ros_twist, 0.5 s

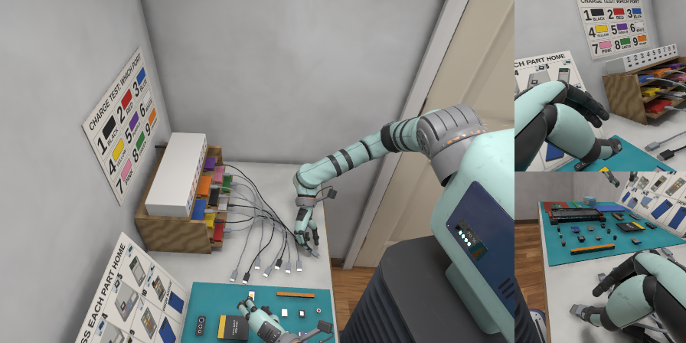R 242 -286 36, -34 53 -78, 84 54 0, 9, tips 12 24 105, 13 55 106, 5 36 62. L 450 -99 142, 3 -72 -69, -78 42 -47, 26, tips 13 -20 104, 18 -58 105, 4 -58 105. Base. Camera 509 192 875, -14 -69 -71, -98 19 0

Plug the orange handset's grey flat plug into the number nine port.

right_twist: {linear: {x: -0.002, y: 0.004, z: -0.024}, angular: {x: 0.07, y: 0.04, z: 0.09}}
right_gripper: {position: 0.012}
right_thumb: {thumb_x: 0.000, thumb_y: 0.000, thumb_z: 0.000}
right_index: {index_x: 0.000, index_y: 0.000, index_z: 0.000}
right_middle: {middle_x: 0.000, middle_y: 0.000, middle_z: 0.000}
left_twist: {linear: {x: -0.001, y: 0.000, z: 0.001}, angular: {x: 0.00, y: 0.00, z: 0.00}}
left_gripper: {position: 0.026}
left_thumb: {thumb_x: 0.000, thumb_y: 0.000, thumb_z: 0.000}
left_index: {index_x: 0.000, index_y: 0.000, index_z: 0.000}
left_middle: {middle_x: 0.000, middle_y: 0.000, middle_z: 0.000}
cmd_vel: {linear: {x: 0.000, y: 0.000}, angular: {z: 0.000}}
